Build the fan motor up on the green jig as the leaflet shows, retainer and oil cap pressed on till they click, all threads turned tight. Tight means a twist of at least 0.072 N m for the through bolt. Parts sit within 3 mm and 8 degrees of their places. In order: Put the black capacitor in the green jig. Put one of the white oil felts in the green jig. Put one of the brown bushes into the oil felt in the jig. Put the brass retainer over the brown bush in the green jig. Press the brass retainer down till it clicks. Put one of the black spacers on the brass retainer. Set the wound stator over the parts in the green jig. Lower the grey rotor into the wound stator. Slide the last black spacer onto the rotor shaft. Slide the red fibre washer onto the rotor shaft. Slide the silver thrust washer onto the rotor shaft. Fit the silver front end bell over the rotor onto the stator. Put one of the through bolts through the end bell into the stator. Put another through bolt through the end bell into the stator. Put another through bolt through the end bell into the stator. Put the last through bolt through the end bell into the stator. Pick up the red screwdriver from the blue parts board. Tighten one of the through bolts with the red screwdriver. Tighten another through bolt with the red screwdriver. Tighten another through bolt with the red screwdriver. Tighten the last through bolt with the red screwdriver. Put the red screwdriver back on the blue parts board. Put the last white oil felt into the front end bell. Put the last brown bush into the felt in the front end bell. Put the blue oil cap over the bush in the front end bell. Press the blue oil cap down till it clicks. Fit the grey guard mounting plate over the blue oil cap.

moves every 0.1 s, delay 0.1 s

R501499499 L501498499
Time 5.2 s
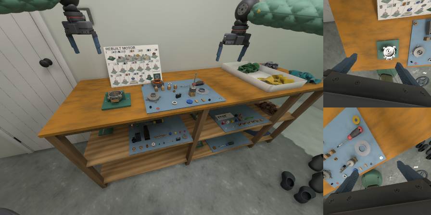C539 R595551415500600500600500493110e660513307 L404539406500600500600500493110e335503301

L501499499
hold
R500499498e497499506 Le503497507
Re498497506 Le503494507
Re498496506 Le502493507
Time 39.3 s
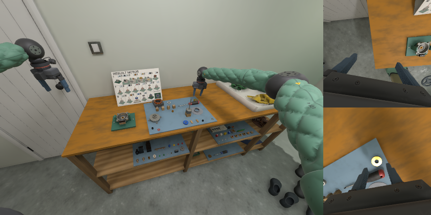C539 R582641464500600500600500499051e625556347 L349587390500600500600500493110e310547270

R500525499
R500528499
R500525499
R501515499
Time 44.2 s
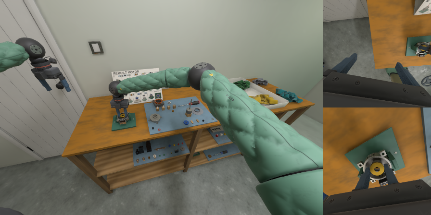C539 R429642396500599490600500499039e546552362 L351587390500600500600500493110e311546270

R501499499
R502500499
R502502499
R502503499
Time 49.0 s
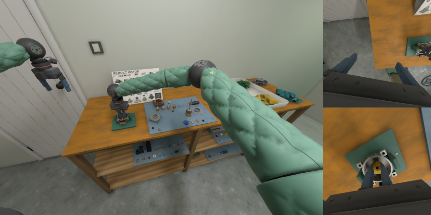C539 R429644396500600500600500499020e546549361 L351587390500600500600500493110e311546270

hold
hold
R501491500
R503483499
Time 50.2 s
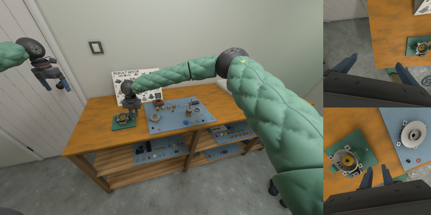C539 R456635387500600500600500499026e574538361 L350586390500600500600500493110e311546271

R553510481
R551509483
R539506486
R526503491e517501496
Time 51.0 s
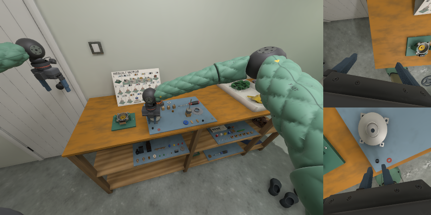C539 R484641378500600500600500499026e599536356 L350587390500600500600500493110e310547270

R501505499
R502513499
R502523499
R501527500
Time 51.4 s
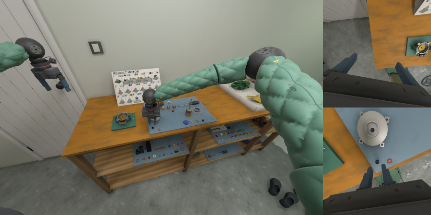C539 R484644378500600500600500499026e599537356 L350586390500600500600500493110e311546271

R500524499
R501515499
R501507498
hold
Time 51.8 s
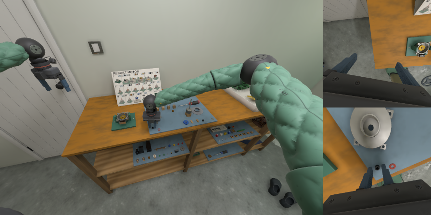C539 R485653378500600500600500499026e597543357 L350586390500600500600500493110e311546270

hold
hold
R501498499500500500482
hold
hold
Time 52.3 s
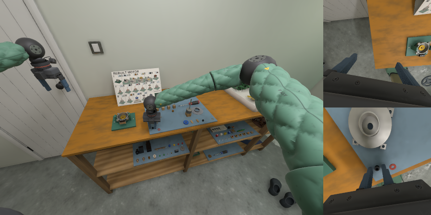C539 R485654378500600500600500499026e597544357 L350586390500600500600500493110e311546270

hold
hold
hold
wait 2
R500498499
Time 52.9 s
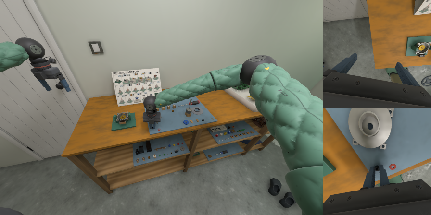C539 R485654378500600500600500499013e597544357 L350586390500600500600500493110e311546270

R500491499
R499482500
R492470502
R482463505499500500500e481487503
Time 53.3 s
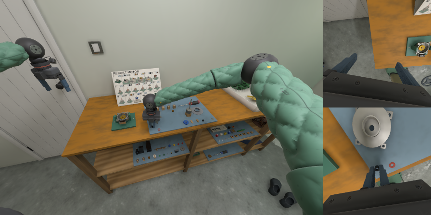C539 R484650378500600500600500499013e598542357 L350586390500600500600500493110e311546270

R465466510497500500500e466492507
R453477514496500500500e454502510
R446485517496500500500
R446486518497500500500
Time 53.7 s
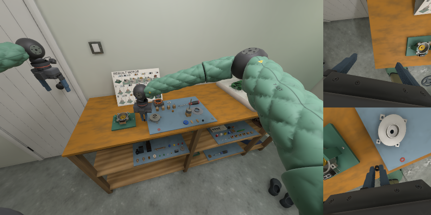C539 R468638383500600495600499499013e587538359 L350586390500600500600500493110e311546271

R445485517497500501500
R446485516497500501500
R447487516497500501500e439515503
R447492515497500500500e437517500
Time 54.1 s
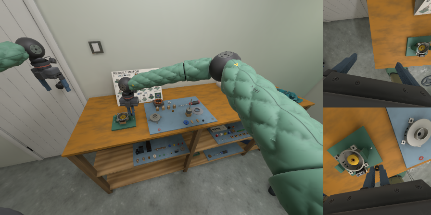C539 R446633390500599490600500499013e566541362 L350586390500600500600500493110e311546270

R456506512497500500500e443524499
R470522509e457528498
R487526505500500501500
R497520501
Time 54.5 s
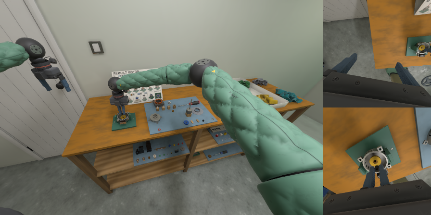C539 R430638395501599486600499499013e547548362 L351587390500600500600500493110e312546270

R502510499
hold
hold
hold
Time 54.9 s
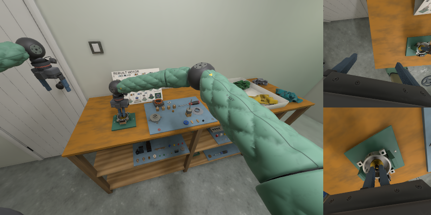C539 R429642395500599486600500499013e545552362 L351586390500600500600500493110e311546270

R501500499
R501502500
R502502500
R501502499
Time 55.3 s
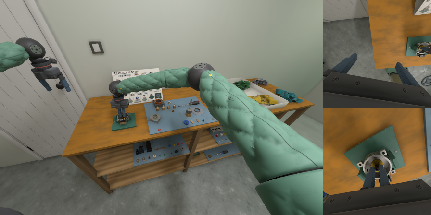C539 R429643396500599486600500499013e545552362 L351587390500600500600500493110e311546270

R501501499
R501500500
hold
R501499500501500500500
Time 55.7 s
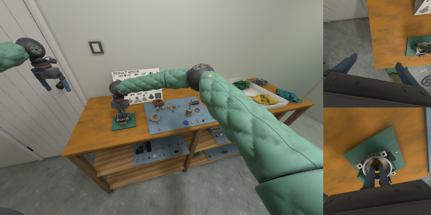C539 R429644396500599486600500499013e545553362 L351587390500600500600500493110e311546270

R501499500505500500500
R501499499509500500500
R501499499510500500500
R501499499508500500500
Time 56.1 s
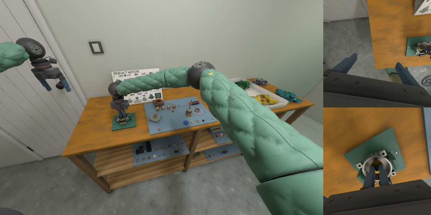C539 R429644396500600494600500499013e545551362 L351587390500600500600500493110e311546270

R501499499505500500500
hold
hold
R501498499500500501510
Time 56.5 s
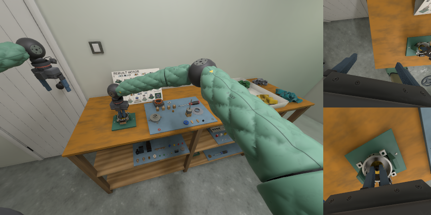C539 R429644396500600500600500499013e545548361 L351587390500600500600500493110e311546271

R501498499500500501507
hold
hold
hold
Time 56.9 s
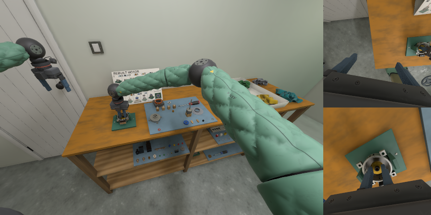C539 R429644396500600499600500499020e546548361 L351587390500600500600500493110e311546270

hold
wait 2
R501491499
R502482499
R507469504501499500500
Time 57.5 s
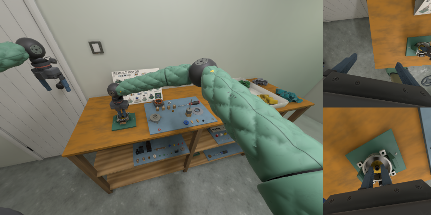C539 R429642396500600499600500499020e546547361 L351587390500600500600500493110e311546270

R515464510501498500500
R529473521500495500500
R541491530500493500540
R548503537500492500540e523511503
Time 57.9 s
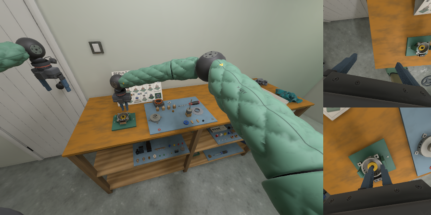C539 R437632402500600500600500504020e552541362 L351587390500600500600500493110e312546271

R549505538500491500540
R549506537500491499540
R548506536500491499540
R547505535500492500527
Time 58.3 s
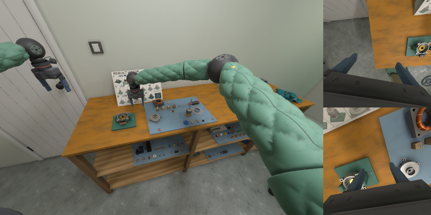C539 R456634418500600500599500516079e565544362 L350587390500600500600500493110e311546270

R549505537500492500500
R549506536500492500500
R547506536501491500500
R546505535501492500500e508515500
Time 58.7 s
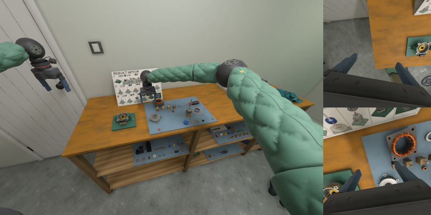C539 R476637433500600499596500528096e576549362 L350587390500600500600500493110e311547270

R543505532501493500500e503513501
R532503524500494500500
R521501515500496500500
R510499506
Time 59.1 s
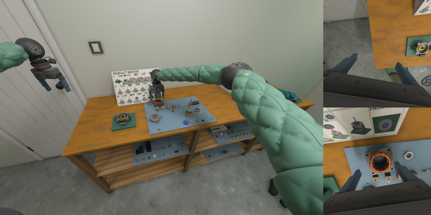C539 R491640446500600499593501537096e582551361 L350587390500600500600500493110e310547270

hold
R501498499
hold
R501499499
R501504499
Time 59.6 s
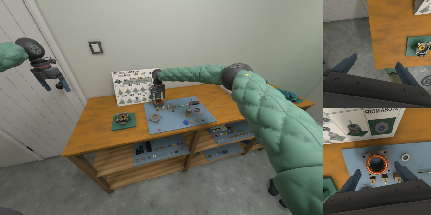C539 R493640447500600500593500538096e583552361 L350587390500600500600500493110e311547270

R501510499
R501516499
R500518499
R501516498
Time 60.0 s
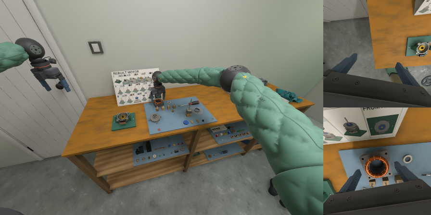C539 R493645447500600500593500538096e582555361 L350587390500600500600500493110e311547270

R501511498
R501504498
hold
R501499499
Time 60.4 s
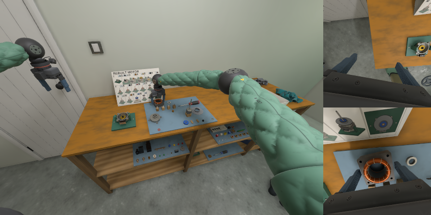C539 R492649447500600500593500538096e581558361 L350587390500600500600500493110e311547270

hold
R501499499500500500479
hold
hold
hold
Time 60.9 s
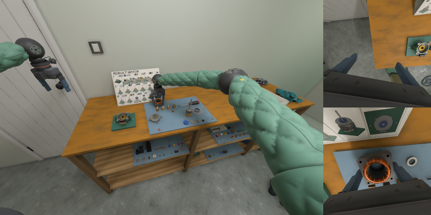C539 R493650447500600500593500538084e581558361 L350587390500600500600500493110e311547270

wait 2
R501496498
R501489498
R500478498
R494460494
R485450486501501500500
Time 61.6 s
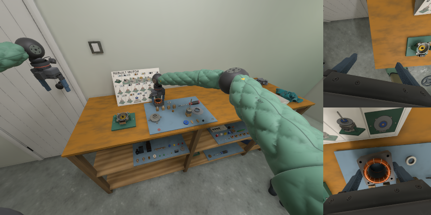C539 R492647446500600499593500538084e582556361 L350587390500600500600500493110e311547269

R470453474501502500500
R458468464500502500500e473485503
R450481459500503500500e469492503
R449487459500503500500e466495503
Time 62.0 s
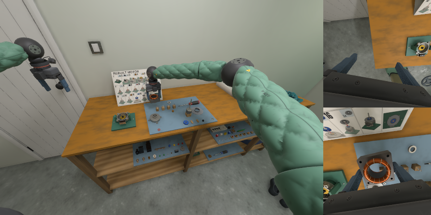C539 R481632437500600500593500536084e580546361 L350586390500600500600500493110e310547269

R450489459500503500500e466497502
R451488459500503500500e463497502
R451487458500503501500e461498502
R450487456500503501500e459498501
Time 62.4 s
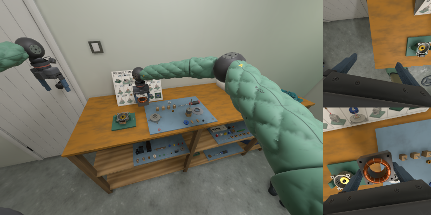C539 R461629421501600500595499531084e570542361 L350587390500600500600500493110e311547269

R450488458500503500500e458499499
R451489460500503500500e455502499
R455497463500503500500e457505498
R462506467500503501500e462509498
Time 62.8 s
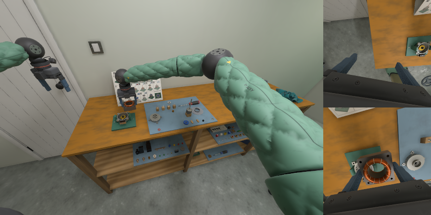C539 R440625404500600500596500527084e556539361 L350586390500600500600500493110e311547270

R478514479
R494515492
R502509499
hold
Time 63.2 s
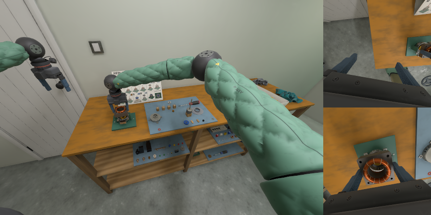C539 R429631395500600500597500524084e548541361 L351586390500600500600500493110e312546270

hold
R501495498
hold
R501498499
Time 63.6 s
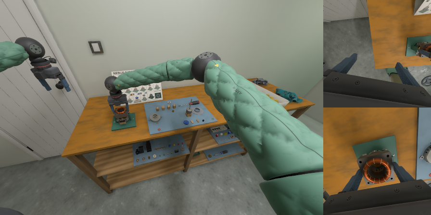C539 R429633395500600500597500524084e547542361 L351586390500600500600500493110e311546270

R501500500
R502501499
R502501499
R501501499
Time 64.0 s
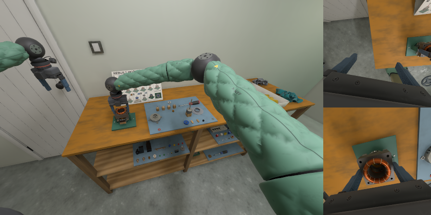C539 R429634396500600500597500524084e548543361 L351586390500600500600500493110e311546270

R501501499
R501501498
R501501498
R501501499
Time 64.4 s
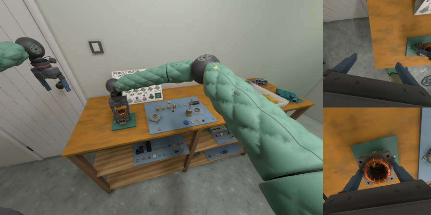C539 R429636395500600500597500524084e547544361 L351586390500600500600500493110e311546270

R501500499
R501498499
hold
R501496499
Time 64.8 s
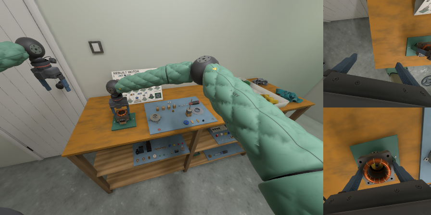C539 R429638396500600500597500524084e547545361 L351586390500600500600500493110e311546270

hold
R501499499500500500510
hold
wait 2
R501498499
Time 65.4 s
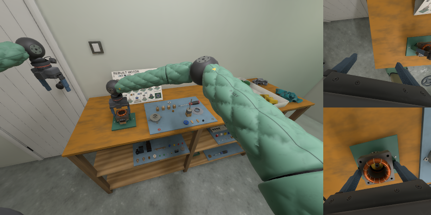C539 R429638396500600500597500524094e547546361 L351586390500600500600500493110e311546270

R501490499
R501480498
R502465498
R507454499e501479497
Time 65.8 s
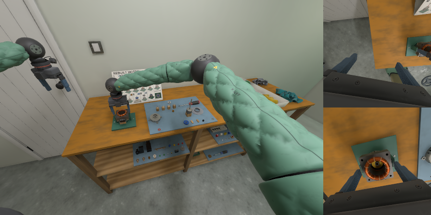C539 R429634396500600500597500524094e547544361 L351586390500600500600500493110e311546270

R526456502
R547467505500500500460
R561480508500500500460
R566489509500500500460
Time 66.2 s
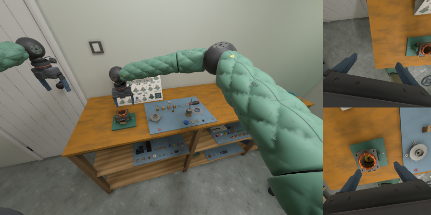C539 R442618398500600500597500525081e558533360 L351586390500600500600500493110e312546271

R568495508500500500460e551499497
R567495507500500499466e548498495
R566494507e548500493
R565494507e548502491
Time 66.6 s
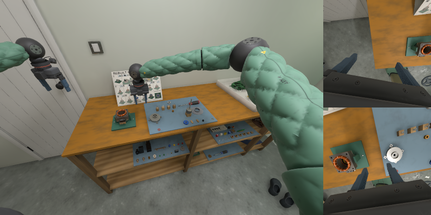C539 R468616401500600501597500525054e582530358 L350587390500600500600500493110e311547270

R567495508e548503489
R567494508e547503487
R568495508e547505485
R567494508e543504484
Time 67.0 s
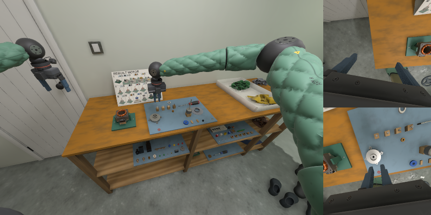C539 R495615405500600501597500525020e605529352 L350587390500600500600500493110e311547270

R567495508e542503482
R566494508e540504481
R566494507e539506480
R566494507e538507479
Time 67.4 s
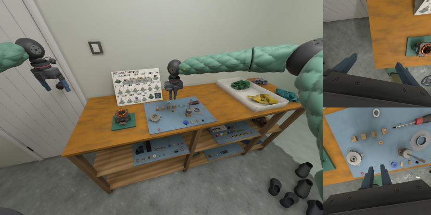C539 R522613409500600501597500525020e625528343 L350586390500600500600500493110e310547270

R565495508e535506479
R560496507e528506482
R547496505e520504486
R531496503
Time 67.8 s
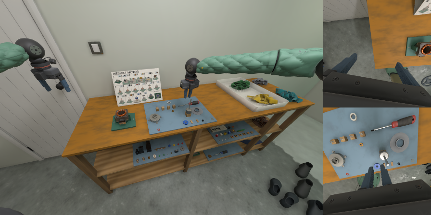C539 R548611412500600500597500525020e642530333 L349587390500600500600500493110e310547270

R515497501500500500500
hold
hold
hold
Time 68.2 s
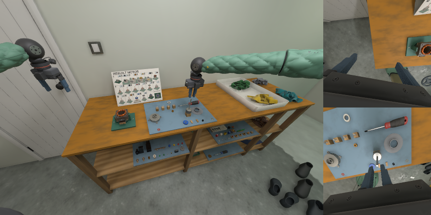C539 R553611413500600500597500525020e646530329 L349587390500600500600500493110e310547270

R501506499
R501515499
R501527499
R501535499
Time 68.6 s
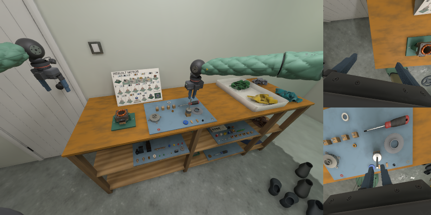C539 R553615413500600500597500525020e646532330 L349586390500600500600500493110e310547270

R501537498e492519511
R501533498e492516510
R501523499e492513509
R501515499
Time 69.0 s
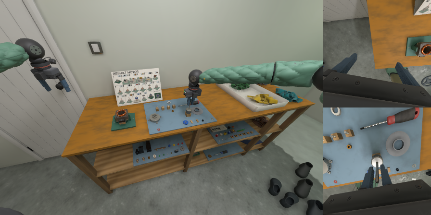C539 R553630413500600500597500524020e645538332 L349587390500600500600500493110e310547270

R501506498
R501502498
hold
hold
hold
